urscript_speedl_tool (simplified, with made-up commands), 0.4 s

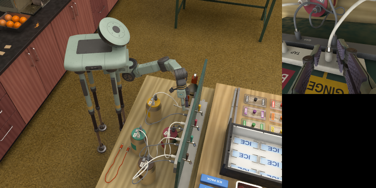R 231 1430 1156, 15 94 -30, 31 24 92, 33. Base. Camera 1822, -3 75 67, 100 4 0

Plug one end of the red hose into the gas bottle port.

speedl(in_tool([0.006, 0.000, -0.054, 0.00, 0.00, 0.00]), a=5)
rq_move(184)
set_base([0.000, 0.000, 0.000])
